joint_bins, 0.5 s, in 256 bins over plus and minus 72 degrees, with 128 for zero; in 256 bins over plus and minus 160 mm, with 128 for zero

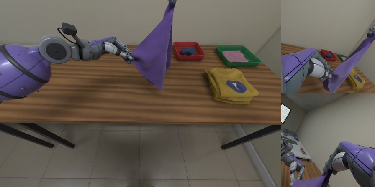R joints 104 55 -47 108 101 -47 0, 531 -82 440, 27 58 -77, 50 60 62, 0, tips 8 54 121, 20 38 120, 2 58 130, -13 47 122. L joints 82 53 -54 112 88 -35 55, 524 36 274, -13 -87 -47, -98 17 -5, 0, tips 13 -45 125, 22 -52 126, 3 -49 126, -13 -47 122. Torso joints 411. Base. Head 0 52. Camera 169 0 505, 62 0 -78, 0 -100 0

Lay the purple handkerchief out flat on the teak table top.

135 136 117 145 101 120 170 0 128 128 128 128 128 128 128 128 128 128 128 128 136 137 127 140 114 113 136 0 128 128 128 128 128 128 128 128 128 128 128 128 129 128 128 128 128 128
